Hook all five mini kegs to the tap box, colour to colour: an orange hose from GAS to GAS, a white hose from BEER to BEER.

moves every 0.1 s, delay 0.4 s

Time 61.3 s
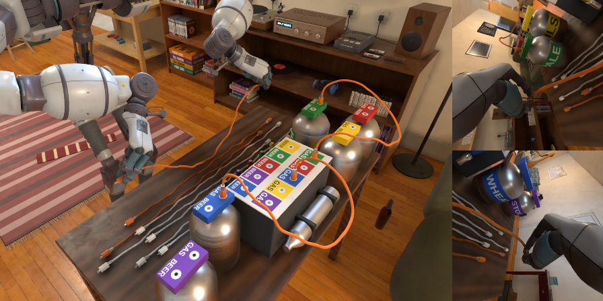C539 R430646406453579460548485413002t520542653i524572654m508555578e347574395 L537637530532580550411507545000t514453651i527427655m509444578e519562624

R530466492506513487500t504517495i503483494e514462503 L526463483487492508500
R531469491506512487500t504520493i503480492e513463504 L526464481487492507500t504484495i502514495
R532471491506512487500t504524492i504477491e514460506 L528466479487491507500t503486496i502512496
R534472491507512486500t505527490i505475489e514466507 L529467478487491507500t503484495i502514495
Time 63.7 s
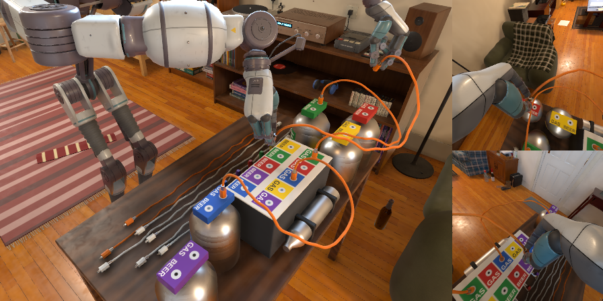C539 R531622410531595503466514407000t518543653i525571654m508555578e410560422 L619603477480592467402479499000t519455652i524426655m509444578e521561580

R513524511494500494500t509528489i504473488 L501530515494501494500t505473489i505526489
R509522507496500496500t508521493i502479492m500501499 L501526510495501496500t504479492i504520492m500499499
R507516505497500497500t507515495i500485494 L500519506497500498500t503486496i502513496
R504512503t507513496i499486495 L500514504498500499500t502487496
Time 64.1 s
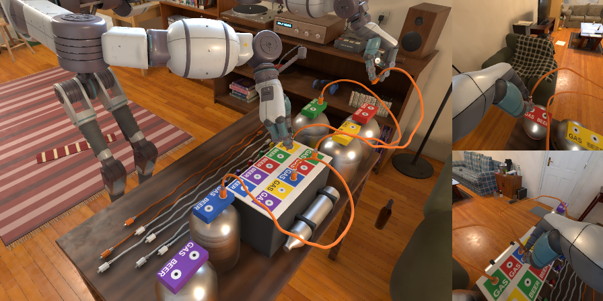C539 R543633419543589489467504406000t519543652i525571654m508555578e418568429 L624618489494588454400494500000t524455652i524426655m509444578e522572601

R502506502t505513496i501486495 L500507502499500499500
Rm500500501 Li502513496m500501501
L499500500
hold
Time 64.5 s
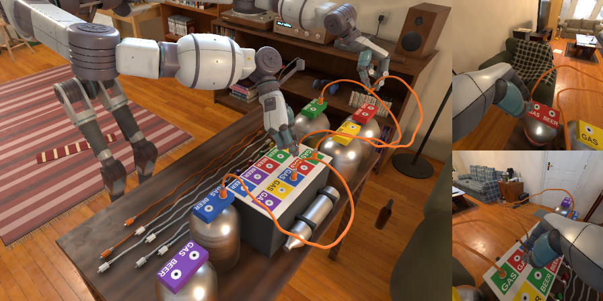C539 R547640421548586484467501405002t522542653i525572655m508556578e420573432 L625628492498586449400498501001t524456653i524425655m509443577e521577606

Rt501514496
hold
hold
R500500500 Lt501487496
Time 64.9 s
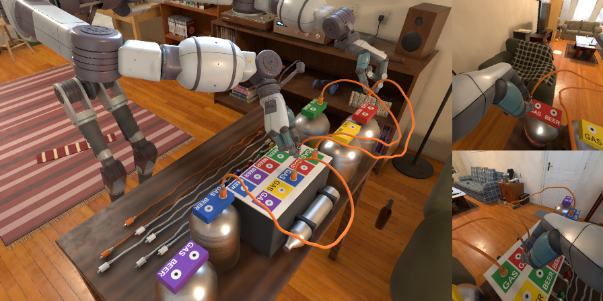C539 R547641422548586484468501405003t524542653i524572655m508556578e420573432 L624629493499585448400499501001t524456653i524425655m509444578e521577607

hold
R500500500499500499500t501516495i503484494 Lt501485495i502516495
R503501500498500499500t501517495i503483494 L499502496496500498500t502484494i503517494
R507503500496500498500t501518494i503482493 L497504493492500496500t502482494i503519494
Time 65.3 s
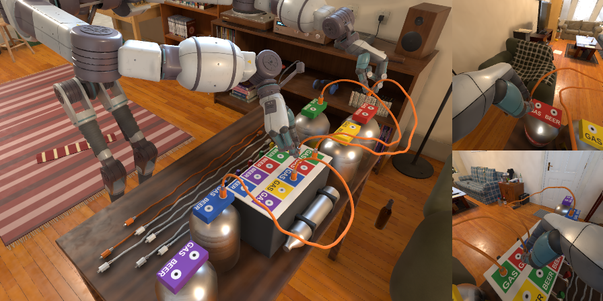C539 R547641422548586484468501405003t523542653i524572655m508556578e420573432 L624629493498585448400499501001t524456653i524425655m509444578e521577607

R510504501494500498500 L496506491490500494500t502480493i503521493
R510505501493500497500 L497505491490500494500t502483494i503519494e497509510
R510505500493500497500 L497506490489500494500t503479492i504523491e497510507
R509507498494500498500 L497508490489500494500t503483494i503519493
